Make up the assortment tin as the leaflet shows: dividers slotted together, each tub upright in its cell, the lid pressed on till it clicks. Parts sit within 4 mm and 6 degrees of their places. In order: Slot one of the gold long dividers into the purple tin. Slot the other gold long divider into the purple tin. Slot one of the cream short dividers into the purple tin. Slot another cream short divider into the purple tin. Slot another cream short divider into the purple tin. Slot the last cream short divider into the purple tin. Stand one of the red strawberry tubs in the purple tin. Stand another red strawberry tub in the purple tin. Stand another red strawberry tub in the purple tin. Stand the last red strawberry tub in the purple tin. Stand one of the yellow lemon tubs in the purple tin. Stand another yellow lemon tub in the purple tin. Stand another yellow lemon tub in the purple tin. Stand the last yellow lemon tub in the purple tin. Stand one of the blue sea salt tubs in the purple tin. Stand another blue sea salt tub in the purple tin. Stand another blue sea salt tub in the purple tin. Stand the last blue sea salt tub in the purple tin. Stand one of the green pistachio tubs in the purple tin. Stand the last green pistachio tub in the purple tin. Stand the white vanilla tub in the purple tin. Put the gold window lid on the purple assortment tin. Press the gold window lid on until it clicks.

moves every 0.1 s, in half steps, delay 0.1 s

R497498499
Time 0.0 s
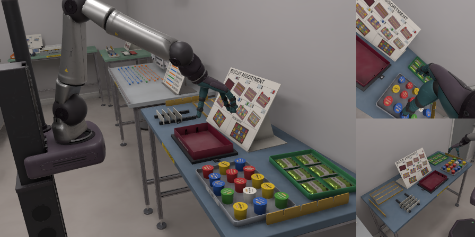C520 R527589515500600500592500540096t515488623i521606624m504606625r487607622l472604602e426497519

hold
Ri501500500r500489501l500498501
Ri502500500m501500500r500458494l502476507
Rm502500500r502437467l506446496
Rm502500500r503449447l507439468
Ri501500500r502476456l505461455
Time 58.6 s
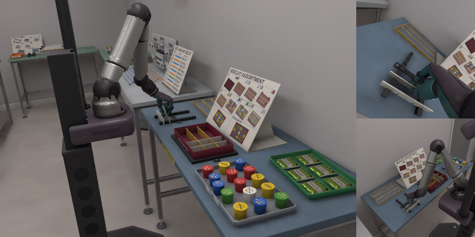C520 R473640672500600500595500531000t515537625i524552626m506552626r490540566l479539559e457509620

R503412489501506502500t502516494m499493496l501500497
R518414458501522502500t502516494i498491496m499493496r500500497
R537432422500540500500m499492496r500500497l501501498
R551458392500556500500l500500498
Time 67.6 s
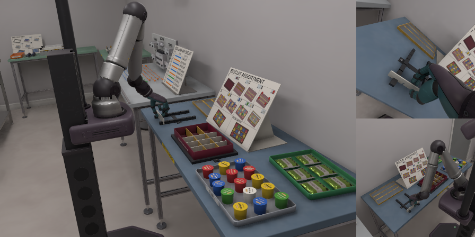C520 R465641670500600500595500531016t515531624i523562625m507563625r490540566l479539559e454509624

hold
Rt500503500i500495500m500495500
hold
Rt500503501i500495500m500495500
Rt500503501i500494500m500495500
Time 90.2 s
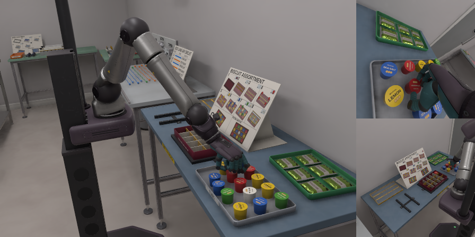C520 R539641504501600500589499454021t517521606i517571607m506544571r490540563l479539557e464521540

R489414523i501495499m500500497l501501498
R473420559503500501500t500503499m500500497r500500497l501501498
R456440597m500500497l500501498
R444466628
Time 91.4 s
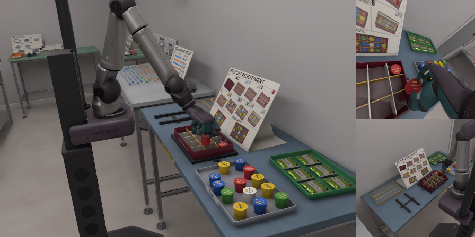C520 R518627553499600502589502454022t517521607i517571608m506545564r490542557l479541552e449499576

R431500654e448484577
R431500654503498503500e446486560
R430502652503498503500e450490540
R432504645
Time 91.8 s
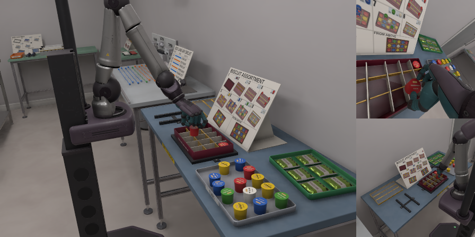C520 R507626581499600504589503455022t517521607i517571608m506545564r490542557l479541552e439496591

R437508635503500503500
R449510608
R464514575503500503500
R479514543
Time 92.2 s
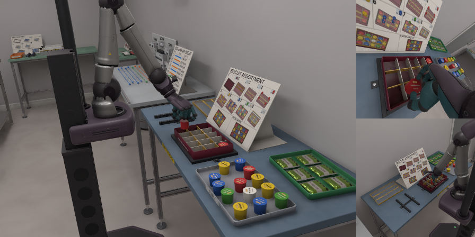C520 R498627599498600505589504455022t517521607i517571608m506545564r490542557l479541552e436496594

R490512520
hold
R500504500
hold
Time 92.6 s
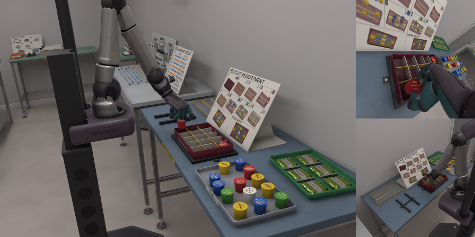C520 R495629605497600506589506455022t517521607i517571608m506545564r490542557l479541552e438496596

hold
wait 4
R499500496
hold
hold
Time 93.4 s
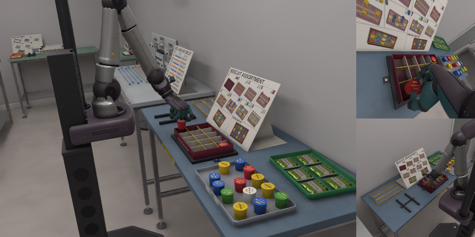C520 R496630605497600506589506455022t517521607i517571608m506545564r490542557l479541552e439496596

hold
R499508498497500499500
R498518501
R499532503
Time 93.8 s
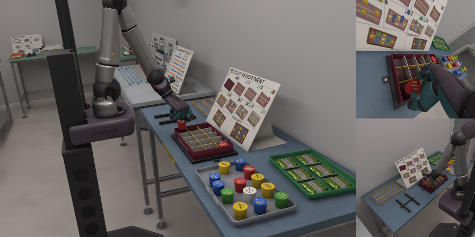C520 R496631605497600505589505455022t517521607i517571608m506545564r490542557l479541552e440497597

R499542503498500501500
R500546500
R499544498
R499536498
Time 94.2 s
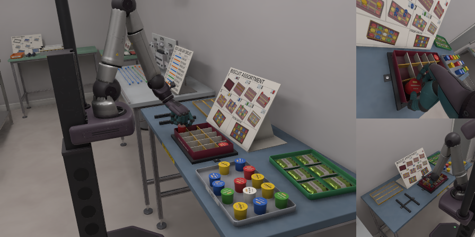C520 R496638605497600504589505455022t517521607i517571608m506545564r490542557l479541552e449500602

R499528498
R497516499
hold
hold
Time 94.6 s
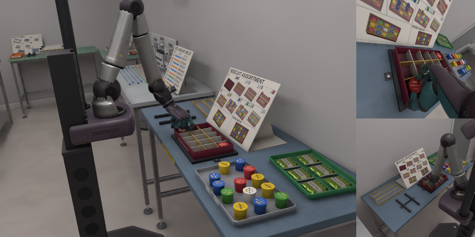C520 R496641605497600504589505455022t517521607i517571608m506545564r490542557l479541552e454503604

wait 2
Rt500502499i500497499
Rt499500500i500499500
Rt500498500i500502500
R499500498t498496500i500504500
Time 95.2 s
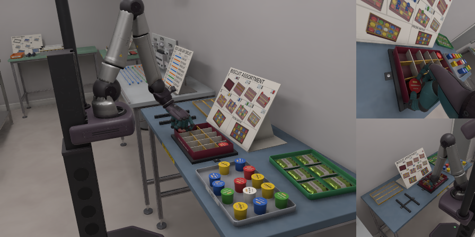C520 R496641605497600504589505455022t517521607i517572608m506545564r490542557l479541552e454503604

hold
hold
R499492498t500498501
R497478499t501497500i500502500
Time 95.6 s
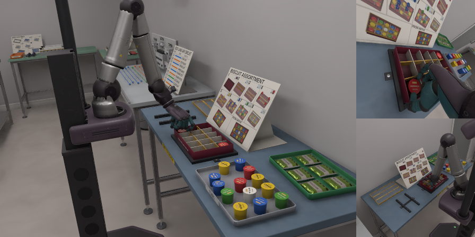C520 R496641605496600504589505455026t516519606i517574608m506545564r490542557l479541552e454502604

R507460483499496498500
R522444459499490498500t501500500m500499504r500500502l500499502
R543446427499484498500t499501500m500499507r500500504l500500503
R560460402499478498500t499501500m500499507r500500504l500500504
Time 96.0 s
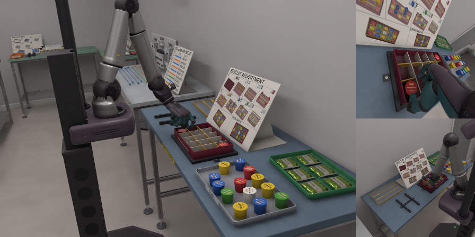C520 R498635602497600504590505457028t517517607i517576608m506544566r490542558l479541553e446498599

R566476387499476498500i499500500m500500505r500498506l500500503
R563490386499474498500m500500503r500498504
R558496390499476498500m500500502r500498503l500500502
R556498395499476498500r500500502l500500501
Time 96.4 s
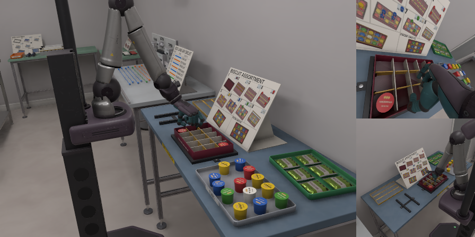C520 R508631586497600504595504469027t516517607i516576608m506543573r490540565l478541557e448498588

R558498396499478498500m500500501
R558498396499476498500r500500501l500499501
R563498392499476498500
R567498385499474496500
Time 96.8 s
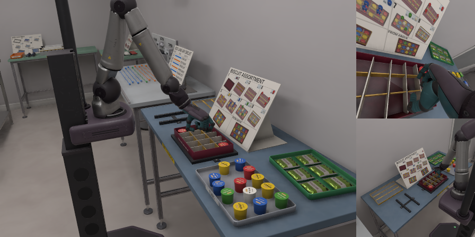C520 R518632570497600503598504482027t516517607i516576608m506543574r490540566l478540558e451501570

R571498377499472496500
R576498367499470496500l501499501
R579498358499470496500
R582496353499470496500
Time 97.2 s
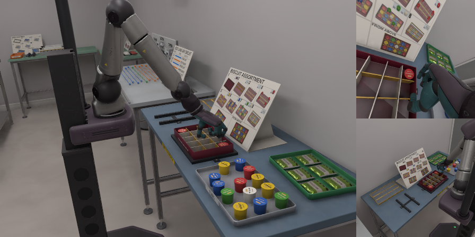C520 R528632554497600502600503496027t516517607i516576608m506543574r490540566l478540559e450507551

R582496353499470496500
R582498355499468496500
R580500360499468496500
R578504367499470496500
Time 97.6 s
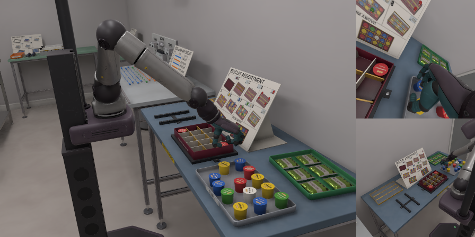C520 R541631531498600501599502513027t516517607i516576608m506543574r490540566l479539559e446524526

R568510382499474496500
R550516410499480496500
R531518441
R516516472499494498500
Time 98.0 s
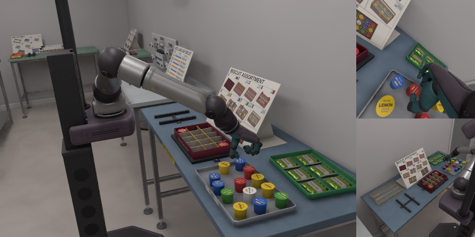C520 R554633510500600501596500529027t516517607i516576608m506543574r490540566l479539559e450546512

hold
R501506497
hold
hold
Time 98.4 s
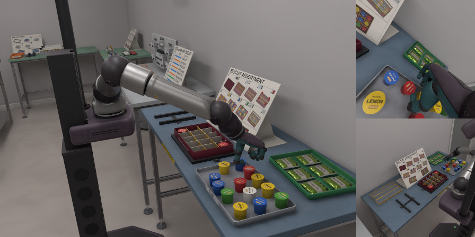C520 R555635507500600500595500531027t516517607i516576608m506543574r490540566l479539559e451548511

hold
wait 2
R497498503
R497496505
hold
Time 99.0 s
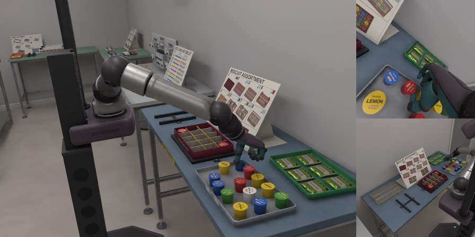C520 R555635507500600500595500531027t516517607i516576608m506543574r490540566l479539559e450548511

hold
hold
R497506503t500499500i500501500
R497514503
R497528503
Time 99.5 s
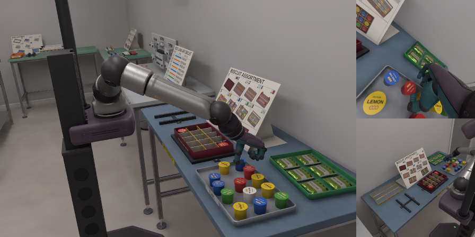C520 R555635508500600500595500531027t516517607i516576608m506543574r490540566l479539559e450548511

R498534501500498500500
R498532501
R498524501
hold
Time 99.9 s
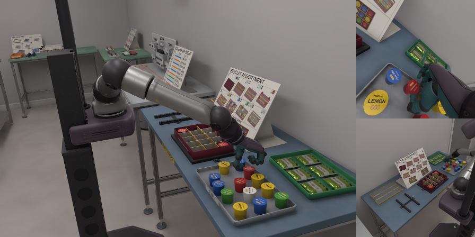C520 R555641508500600500595500531028t516517607i516577608m506543574r490540566l479539559e451551510

hold
hold
R498500501
hold
hold
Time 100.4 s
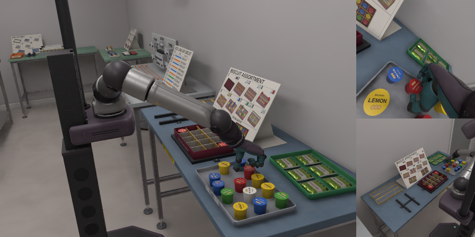C520 R555642508500600500595500531028t516517607i516577608m506543574r490540566l479539559e452552510

hold
Rt501505500i501495500
hold
Ri501495500
Rt500503500i500495500
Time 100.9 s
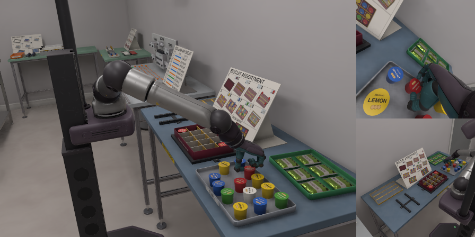C520 R555642508500600500595500531022t517520607i517573608m506543574r490540566l479539559e452552510

Rt500499499i500498499
Rt499501499i500497498m500500498r500500498l500500498
R499496503t500502499i501497498m500500497r500500497
R499486503t500504499i500497499m500500497l501500497
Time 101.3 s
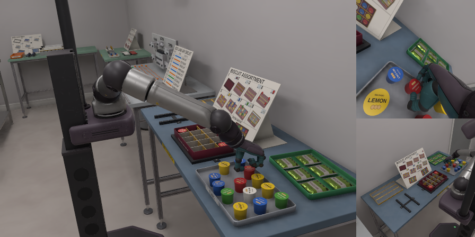C520 R555642508500600500595500531022t516520606i517571607m506543573r490540565l479539558e452552510

R497468503i500496499m500500497r500500497
R495440504t500504499m500500497r500500497l501501498
R489418510498496501500i501495499m500500497r500500497l500500498
R466420537499482503500m500500497r500500497l500500498
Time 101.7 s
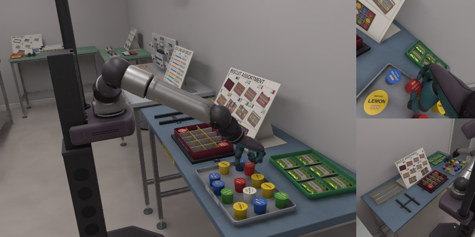C520 R555637508500600500595500531021t517521607i517571607m506543569r490540562l479540556e451549511

R442436566499468503500
R417462591501456504500m500500497r500501498l500501498
R403480606501450504500
R396492613500446506500
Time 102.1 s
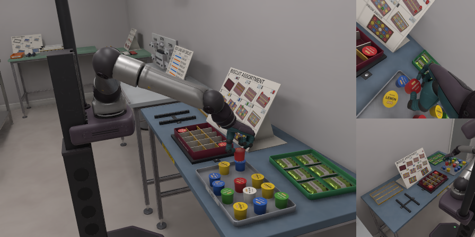C520 R544627520499600499587501550021t517521607i517571608m506544565r490541559l479540553e442540512

R394496618500444506500m500501499r499501499l500501499
R394498618500442506500
R395500615502442506500e457490497
R399502609502446506500e463494497
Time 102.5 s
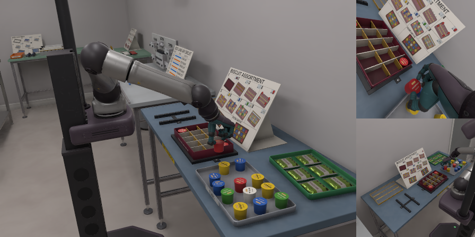C520 R529627536496600498570504571022t517521607i517571608m506544564r490541558l478541552e436537512

R406506603502450506500e472496499
R426508582500460506500e483498499
R448512558501472504500e493502498
R471512533501484502500e499504498
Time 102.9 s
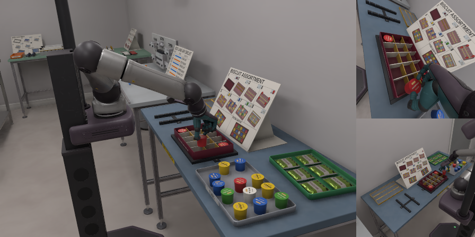C520 R515628552494600497548506588022t517521607i517571608m506544564r490541558l478541552e430536512

R484512516e501504497
Re501504497
R497504503
hold
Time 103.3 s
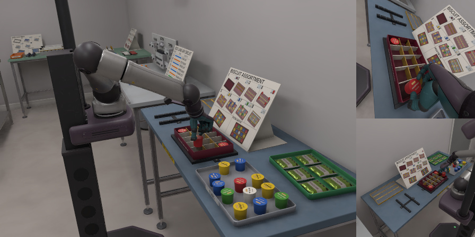C520 R513630554494600497545505589022t517521607i517571608m506544564r490541558l478541552e430536512

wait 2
R498508501497500497500
R496520501496500495500
R494534502496500495500
R495542504
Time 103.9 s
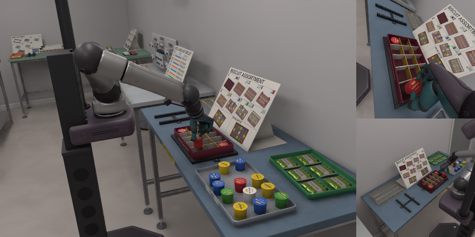C520 R513631554495600496545506589022t517521607i517571608m506544564r490541558l478541552e430537512

R497546503
R499544503499500498500
R500536500
R498526501
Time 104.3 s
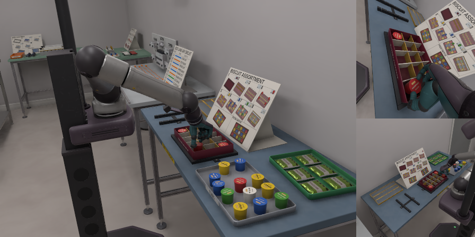C520 R512639554496600495545506589022t517521607i517571608m506544564r490541558l478541552e432540510

R498516501
hold
hold
hold
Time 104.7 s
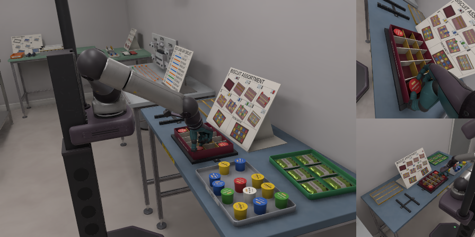C520 R512641554497600495545506589022t517521607i517571608m506544564r490541558l478541552e433541510

hold
hold
R501500502
R500502500
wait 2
Rt500502499i500496499r500501499
Rt500501500i500499500r500501500
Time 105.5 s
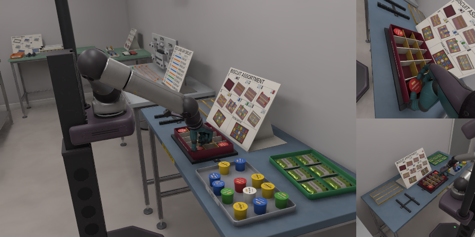C520 R513641554497600495545506589021t517521607i517571608m506544564r490542558l478541552e433541510

Rt500499500i500501500r500499500
Rt499496500i500503500r500499500
Ri500504499
Ri500503500
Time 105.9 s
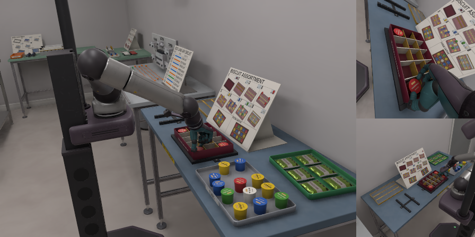C520 R513641554497600495545506589024t517520606i517573608m506544564r490541558l478541552e433541510

R498498501t500497501
R498486501
R501470496t500497500i500501500
R511452475502502499500t500499500i500501500m500500502r500500502l500500501
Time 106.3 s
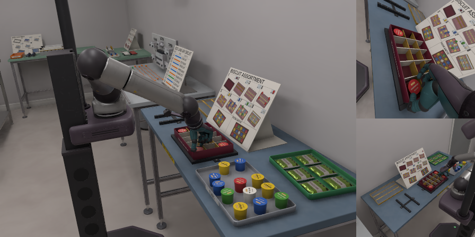C520 R513640553497600495545506589028t517517607i517575608m506544564r490541558l478541552e433541510

R525442448502504499500t500501500m500499505r500498503
R542452412502508499500m500499507r500499505l500498505
R556468384501508497500m500500506r500500504
R563484367503510497500m500500505r500501503l500500503e516550478
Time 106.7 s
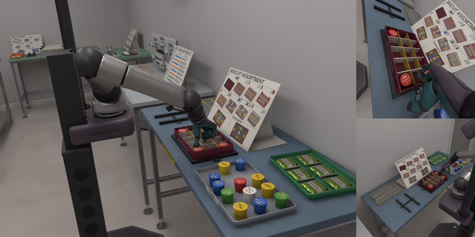C520 R518632542497600496548505588027t517517607i517576608m506543571r490540562l478539556e431541510

R567494360503510497500r500501503l501500502e528560476
R568498355503512497500r500500502e535564478
R568500355501512497500i499500500r500500502l501499502e549562484
R568500357501512497500e559564489
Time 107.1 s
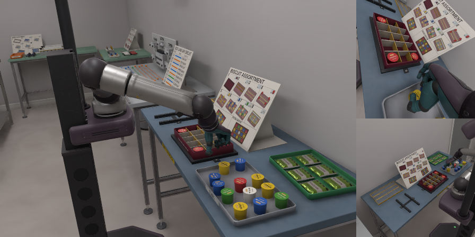C520 R529632519499600499553502585027t517518607i517576608m506543574r490540565l479539558e436551506

R566500358501512497500l500500501
R564504363501510497500
R559508373501510497500
R546514403
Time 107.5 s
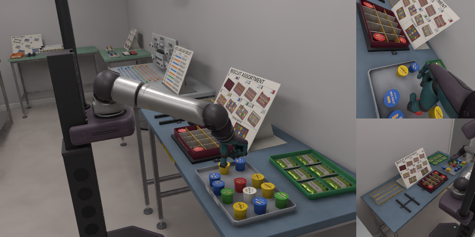C520 R539632500500600500558500582027t517518607i516576608m506543574r490540566l479539559e444558505

R532516432500506500500
R518514465
R507510483
R501506496
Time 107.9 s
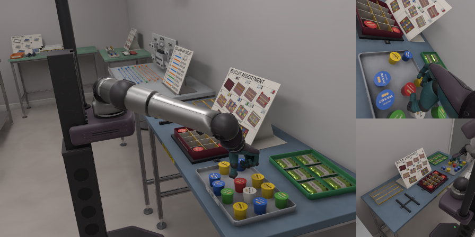C520 R544635489500600501560500580027t517518607i516576608m506543574r490540566l479539559e456568507

hold
R498500501
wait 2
R499506503499500498500t500499500i500502500
R499514503
